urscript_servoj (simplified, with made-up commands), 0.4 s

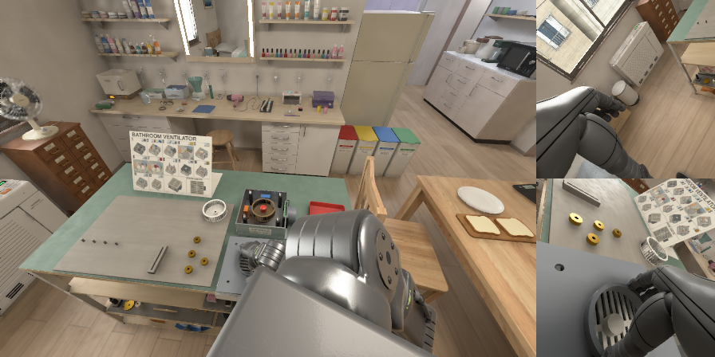R joints -39 14 13 124 5 -50 22, 295 -333 72, 2 -1 -100, 94 -34 3, 81, tips 11 -12 102, 18 89 104, 4 89 105, -10 86 102, -23 84 88. L joints -56 73 75 129 79 -75 23, 383 416 421, 0 0 -100, -100 0 0, 81, tips 13 10 103, 18 -89 104, 3 -90 105, -11 -90 102, -24 -88 86. Torso joints 880. Base. Head -62 42. Camera 90 -73 757, 34 -66 -67, -89 -46 0
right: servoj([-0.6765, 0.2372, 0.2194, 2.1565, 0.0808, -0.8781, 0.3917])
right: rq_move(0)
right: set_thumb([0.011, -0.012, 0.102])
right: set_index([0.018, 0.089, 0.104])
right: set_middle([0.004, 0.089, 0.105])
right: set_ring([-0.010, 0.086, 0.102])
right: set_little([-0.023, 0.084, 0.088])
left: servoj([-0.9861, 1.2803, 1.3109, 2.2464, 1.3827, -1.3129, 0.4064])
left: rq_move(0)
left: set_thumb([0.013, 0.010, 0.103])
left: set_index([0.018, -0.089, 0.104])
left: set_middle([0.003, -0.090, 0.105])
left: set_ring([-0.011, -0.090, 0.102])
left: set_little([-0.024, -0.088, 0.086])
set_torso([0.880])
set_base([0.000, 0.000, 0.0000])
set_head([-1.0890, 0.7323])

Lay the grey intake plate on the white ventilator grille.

right: servoj([-0.6627, 0.2240, 0.2034, 2.0859, 0.0646, -0.8176, 0.3875])
right: rq_move(23)
right: set_thumb([0.011, 0.025, 0.105])
right: set_index([0.017, 0.067, 0.108])
right: set_middle([0.005, 0.076, 0.106])
right: set_ring([-0.009, 0.079, 0.103])
right: set_little([-0.023, 0.085, 0.088])
left: servoj([-0.9863, 1.2814, 1.3102, 2.2462, 1.3824, -1.3123, 0.4074])
set_base([0.000, 0.000, 0.0004])
set_head([-1.0872, 0.7321])
